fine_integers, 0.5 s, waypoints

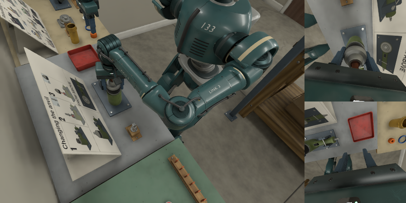R 396 -315 221, 0 0 -100, 1 -100 0, 45. L 426 -51 122, 0 0 -100, 90 -43 0, 57. Base. Camera 602 387 737, -37 -40 -83, -83 54 11
39630,-31465,22077,31395,97,56,4539,42636,-5068,12190,-26532,-16804,-12,5685,0,0,0

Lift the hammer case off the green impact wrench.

39655,-31450,22061,31392,100,49,4539,42736,-4977,12167,-26925,-16112,-47,7185,-8,-2,0
